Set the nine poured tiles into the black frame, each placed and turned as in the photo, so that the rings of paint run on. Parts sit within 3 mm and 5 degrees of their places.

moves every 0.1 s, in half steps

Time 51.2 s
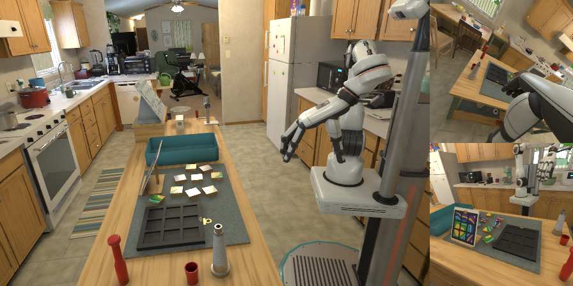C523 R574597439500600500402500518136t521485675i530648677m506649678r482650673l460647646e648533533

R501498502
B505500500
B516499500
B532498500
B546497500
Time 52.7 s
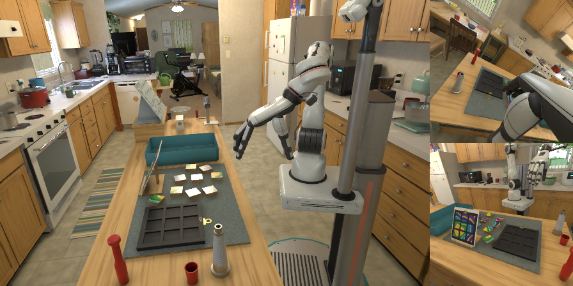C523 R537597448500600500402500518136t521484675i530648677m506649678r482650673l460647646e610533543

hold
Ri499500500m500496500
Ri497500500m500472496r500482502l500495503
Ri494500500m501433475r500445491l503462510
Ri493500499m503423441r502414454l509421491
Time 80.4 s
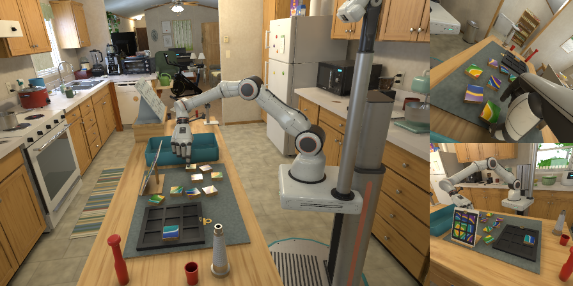C523 R459659571500600500501500400042t521523677i521611678m509562605r486557594l470555585e541565558

hold
hold
hold
R501500497
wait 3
R509512501
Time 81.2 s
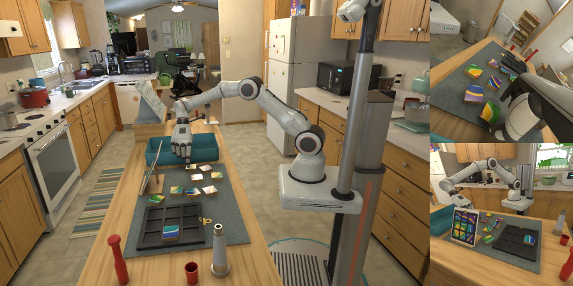C523 R459660571500600500501500400042t521523677i521611678m509562605r486557594l470555585e541565558

R515526501
R513530500
R508526499
R504518499
R502510499
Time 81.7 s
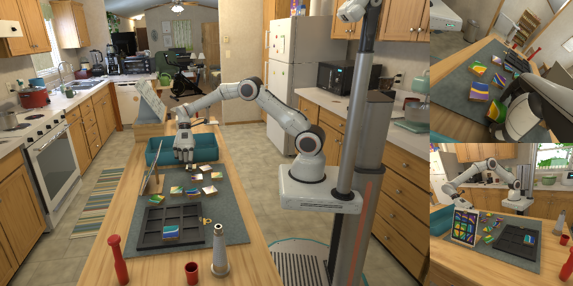C523 R461667571500600500501500400042t521523677i521611678m509562605r486557594l470555585e541565559

R502502499
hold
hold
hold
Rt501507500i500495500
R501498502i500490500
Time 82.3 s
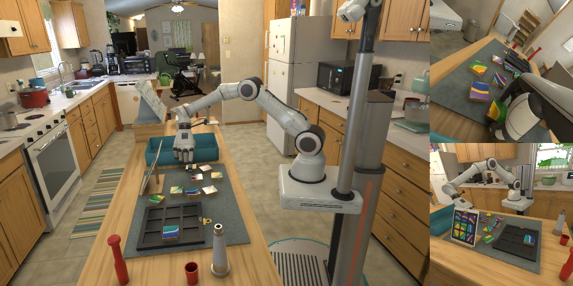C523 R461667571500600500501500400038t521526677i521608678m509562605r486557594l470555585e541565559

Rt500506500i500495500
Rt500505500i500495500
Rt500502500i500498500
R502496499t500505499i500493499m500500498r500500497l500500498
R502484499t501509498i501489498m500499495r500500496l501500496
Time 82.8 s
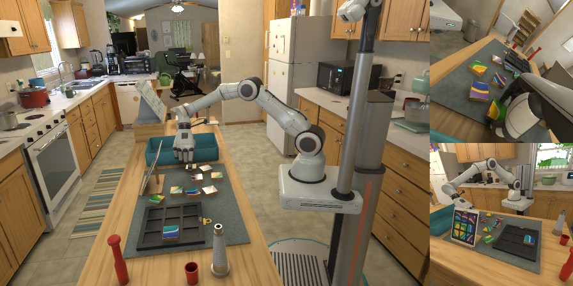C523 R461667571500600500501500400032t521530677i521603678m509562604r486557593l470555584e541566559

R501468497t501510498i501488498r500500496l501501496
R501452491500508500500t501512498i501488498m500500495r500500496l501501496
R500446481500518500500m500500495r500500496l501501496
R498450465500532500500r500500496
R494458447501548502500m500500496r500501496l500501497
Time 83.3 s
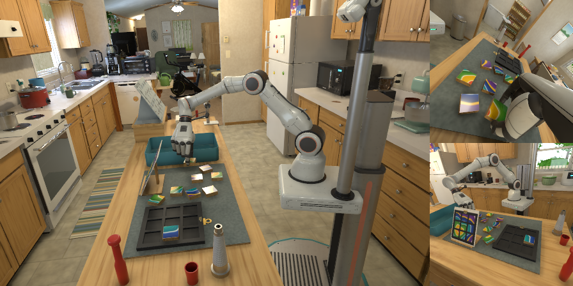C523 R460655565500600500483500402031t522530676i521602678m509561596r486557586l470557578e546558555

R495462432501562502500m500500496r500501496l500501497
R496466423501568502500
R497470420501568504500m500501496r499501496l500501497
R497474420502568506500
R501476423503566503500
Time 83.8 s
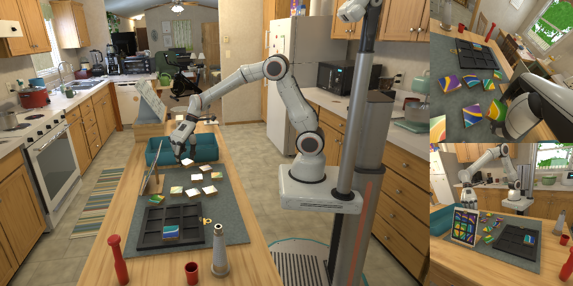C523 R459647545500600502428501431031t522530676i521602678m509562590r486558581l469558573e565541540

R502480427503562503500m500502498r500502499l500501499
R501484436501554504500
R503488442501548504500
R502492453503540503500r499502499
R501492455503536503500
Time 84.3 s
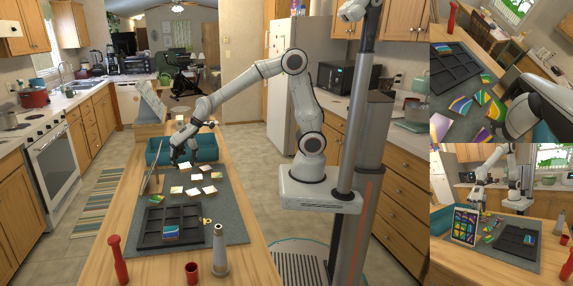C523 R459644530500600503404501471032t522530676i521602678m509564589r486561580l469559572e579534529

R501494461503532501500
R501494466503528501500
R499496468503526501500
R499496468501526502500
R502498470500526500500
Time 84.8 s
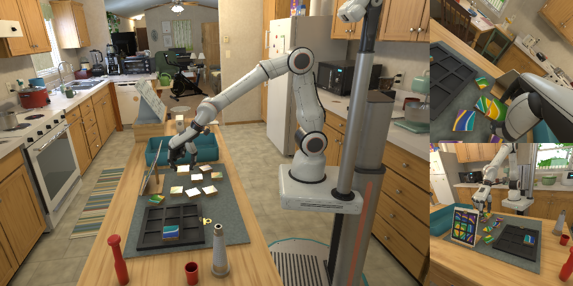C523 R458643520500600504400500497032t522530676i521602678m509564589r485561579l469559572e583533525

R502498470500526500500
R499498468502528499500
R498500465502532499500
R499502460502538499500
R497502450502546499500
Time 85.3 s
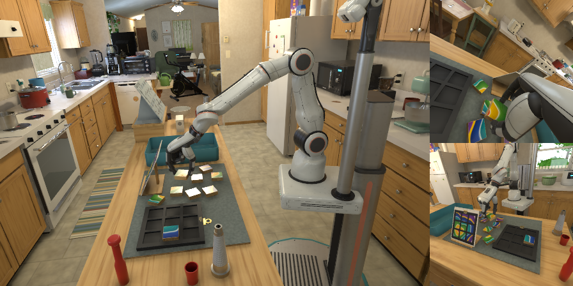C523 R458644510502600504404501527032t522530676i521602678m509564589r485561579l469559572e581533522

R496504440504554501500
R494510434504560501500
R491514433504564499500
R489520432501566497500
R489524432501568497500
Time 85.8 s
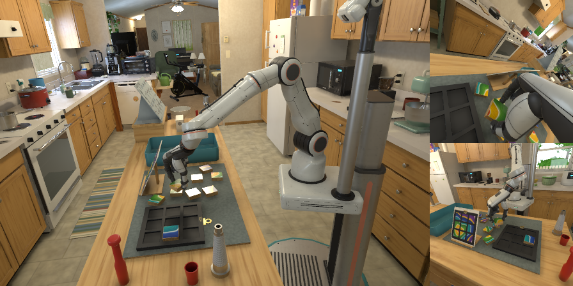C523 R455647492504600504435500576032t522530676i521602678m509564589r485561579l469559572e566540509

R487530433503568497500
R486534435501566496500
R485536446501558496500
R488536460499550496500
R493538473499534496500
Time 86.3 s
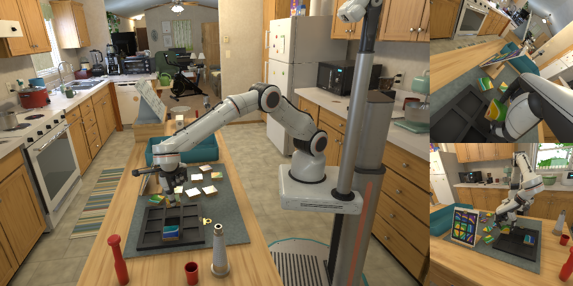C523 R451656477508600502484499599032t522530676i521602678m509564589r485561579l469559572e544561493

R496534482497520497500
R499522492497510499500
R502508499
hold
R503498501
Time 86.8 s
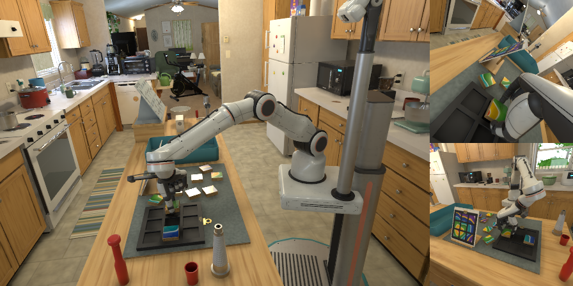C523 R450661476509600501490500600032t522530676i521602678m509564589r485561579l469559572e540567490

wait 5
R501496504
hold
R503498503
hold
hold
R503498501
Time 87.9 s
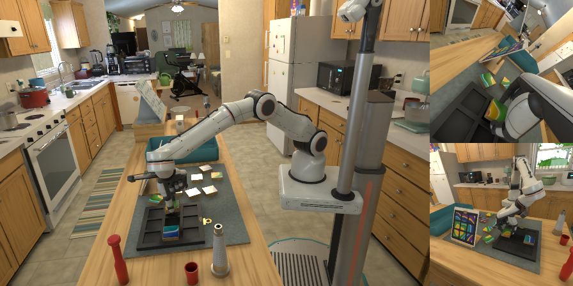C523 R450661476509600501490500600032t522530676i521602678m509564589r485561579l469559572e540567491

R504502501503500501500t500511498
R504504501503498503500
hold
R503500503
hold
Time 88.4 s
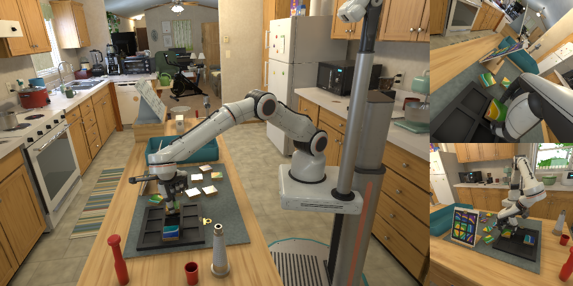C523 R450662476508600502489499599032t521530676i521602678m509564589r485561579l469559572e540567490

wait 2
R502498499
R502500499498502501500
R502506499
R503508501
R499506503
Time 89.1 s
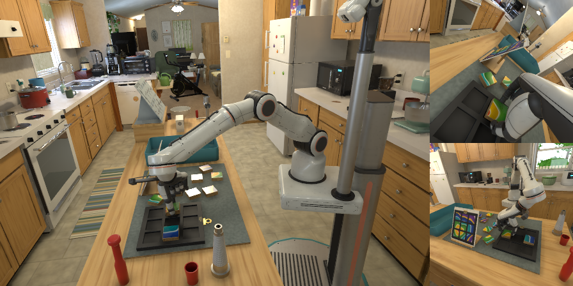C523 R450663475508600501490499600032t521530676i521602678m509564589r485561579l469559572e540568490

R496502501
hold
R501500502
hold
R503500501
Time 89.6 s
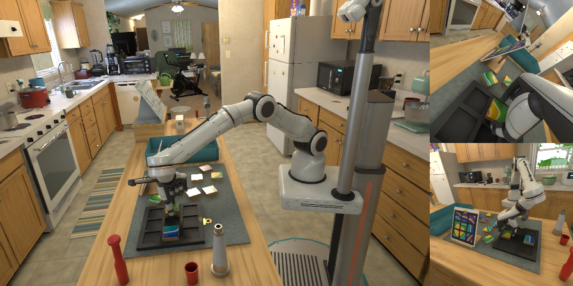C523 R450664475508600501490499600032t521530676i521602678m509564589r485561579l469559572e539569490

hold
hold
Rt500509499i501492499
Rt500503500i500497500
R501496504t500499500i500501500
R501494504t500499500i500501500
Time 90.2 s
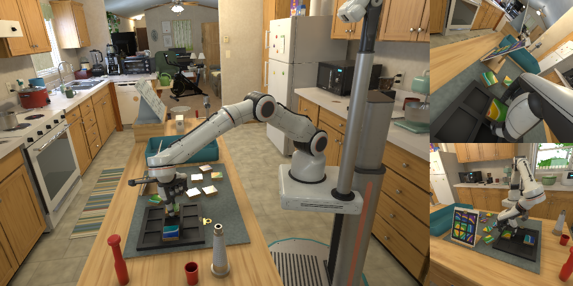C523 R450664475507600501490499600034t521529677i521603678m509564589r485561579l469559572e539568490

R503486501t500498500i500502500
R502476499t500498500i500502500
R504470492498500501500i500503500m500499502r500499501l500499501
R505472479t501498500m500499508r501496504l501497504
R509474459494500502500m500497511r500497509l502496506
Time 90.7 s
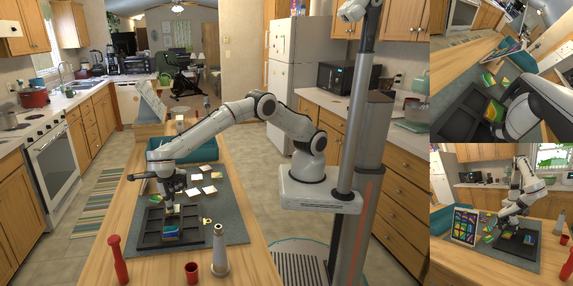C523 R450658473507600500490500600038t521526677i521607678m509563592r486559581l469558574e541567490

R510478439492500503500i501501500m500498510r500500507l501498507
R512482419489500504500m500500508r500500504
R513490411489500504500r500500503l500500502
R513496415489502506500m500501503r500500503l501500502
R512502426489502504500r500500503l501500502
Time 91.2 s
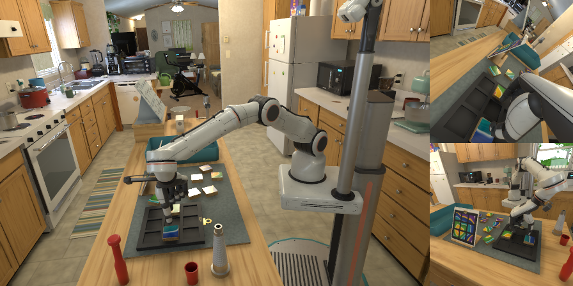C523 R452655452503600492491508599038t522525677i522607678m509562604r486558590l469556581e542571482

R511504445491500503500m500500501r500500503l501500503
R506504464492500503500
R504500482r500499502l500500502
R502498495
hold
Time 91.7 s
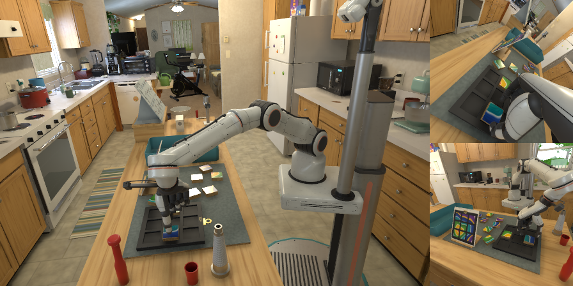C523 R453656442502599487491513599038t522525677i522608678m509562605r486557594l469556585e542574479

hold
hold
R502512499
R503526497
R502528495
R503516497
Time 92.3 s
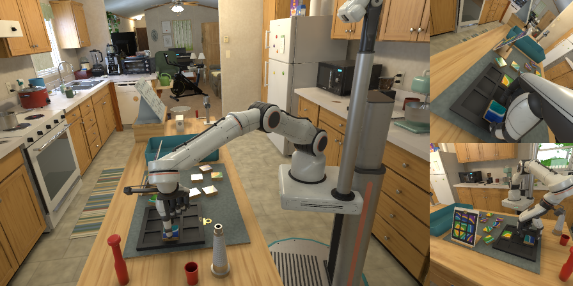C523 R453661441502599487491513599038t522525677i522608678m509562605r486557594l469556585e542575478

R503504497
R504500494498500501500
R504498492496500501500
R502498495494500500500
hold
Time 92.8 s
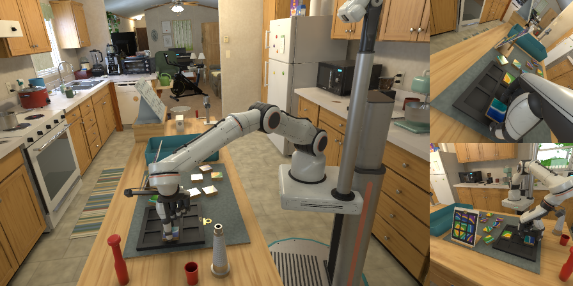C523 R453662439501599485491515598039t522525677i522609678m509562605r486557594l469556585e542575478

R503498501
hold
Ri500498500
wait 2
R503494503
R501488508i500497500
R495478527501506504500
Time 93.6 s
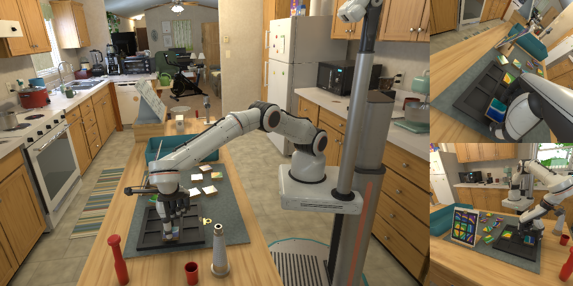C523 R453661440502599484491516598038t522525677i521607678m509562605r486557594l469556585e542574479

R486472550503512508500i500499500
R475474574504518511500i500501500
R467480594507526513500
R463488606511530513500
R459494614512530515500
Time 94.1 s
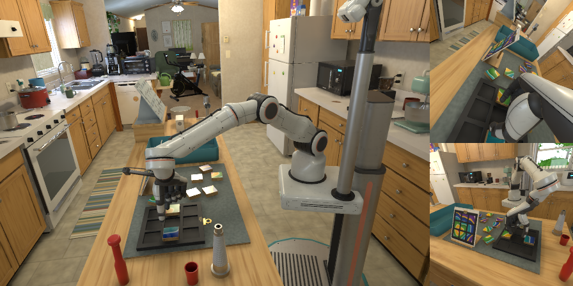C523 R445656461489599490509511599038t521525677i522607678m509562605r486557594l469556585e541569487

R459502614514530514500
R459506614514530514500
R463510600513526512500
R468512590513524512500
R476512566512518509500
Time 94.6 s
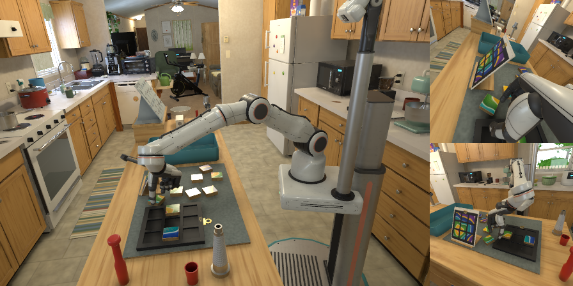C523 R434658490476597505533503594038t521525677i522607678m509562605r486557594l469556585e534572494

R486510543508512506500
R493504522
R500500511503502501500
hold
hold
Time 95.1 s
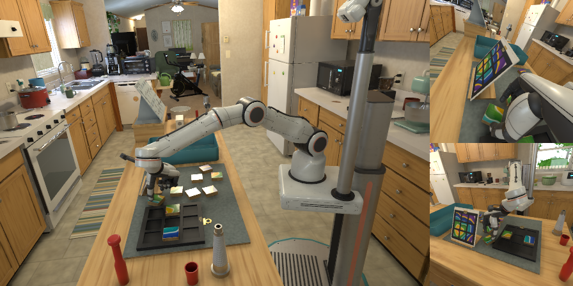C523 R431659497475596511539500592038t521525677i522607678m509562605r486557594l469556585e532575496

hold
R495512504
R488526508
R491532510
R496524506
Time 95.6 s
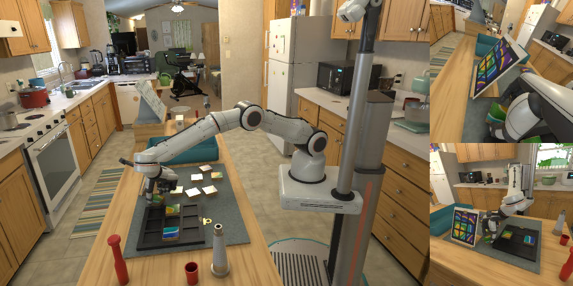C523 R429665498475596511539500592038t521525677i522607678m509562605r486557594l469556585e530578496

R501514502
R503508501
R503504501
hold
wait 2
R504496499t500506500i500495500
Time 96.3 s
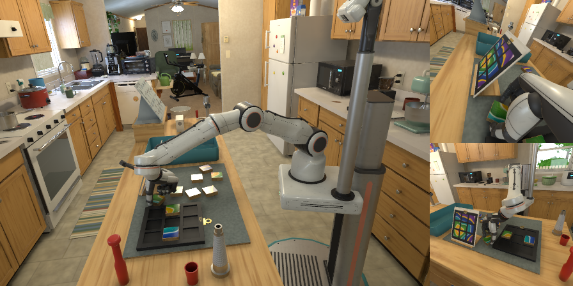C523 R429667498475596511539500592038t521525677i522607678m509562605r486557594l469556585e529580495

R504498494
Ri500495500
R503494501t500501500
R501482502t500505499i500493499m500500498r500500498l501500498
R503468501500498500500t501509498i501489498m500499495r500500496l501501496
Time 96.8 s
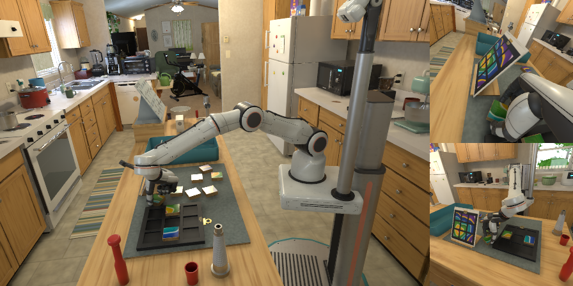C523 R429666497475596511539500592032t521529677i521603678m509562605r486557593l470556584e530579495

R504454494500492500500t501511498i501489498r500500496
R508448487500484500500t500512498i501488498m500500495r500500496l501501496
R512450475499468498500m500500495r500500496l501501497
R515458465499450498500r500501496l501501497
R517464458499438498500t501512498m500500496r500501496l500501497
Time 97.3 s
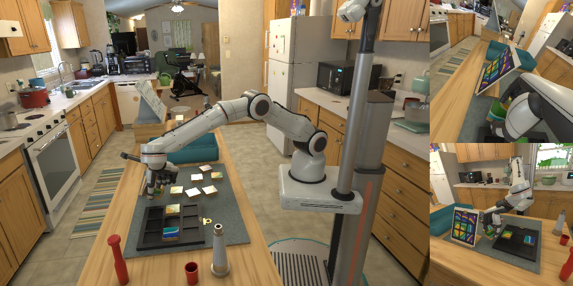C523 R431654491474596504515500599031t521530676i521602678m509561596r486557586l470557578e538566496

R519466457499428498500m500500496r500501496l500501497
R518468460499424496500
R515470465499424496500m500501496r499501496l500501497
R513472466499422498500
R517476469499424498500
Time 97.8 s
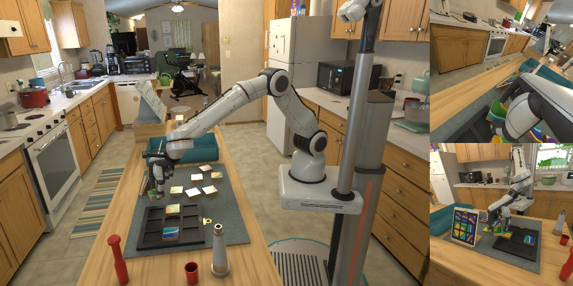C523 R435647479480597488447500585031t521530676i521602678m509563591r486558581l469559574e556548503

R520484467499424498500m500502498r500502499l500500499
R522492467499422498500
R527502467500428500500
R530512466500430500500r499502499
R532522465499440498500
